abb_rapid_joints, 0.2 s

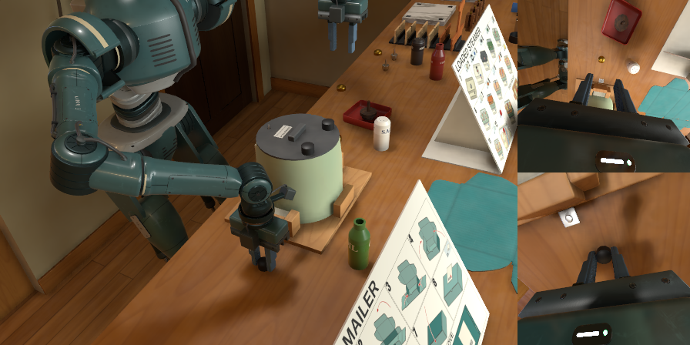R joints 78 48 -103 92 -100 68 -40, 472 -261 4, 0 0 -100, 100 -6 0, 26. L joints 113 58 -103 108 -76 93 -41, 427 267 255, 0 1 -100, 100 -1 0, 38. Torso joints 393. Base. Camera 882 -836 761, -45 66 -60, 86 50 -10
T_ROB_R: MoveAbsJ [77.8,48.4,-102.8,91.9,-99.5,68.4,-40.3], vmax, fine, tool0;
T_ROB_R: g_MoveTo 26.5;
T_ROB_L: MoveAbsJ [113.4,57.8,-102.9,108.4,-76.2,93.2,-40.8], vmax, fine, tool0;
T_ROB_L: g_MoveTo 38.4;
Set_torso [392.7];
Set_base [0.0,0.0,0.0];

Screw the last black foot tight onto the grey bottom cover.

T_ROB_R: MoveAbsJ [78.9,48.9,-102.5,93.0,-99.0,69.5,-42.8], vmax, fine, tool0;
T_ROB_R: g_MoveTo 0.0;
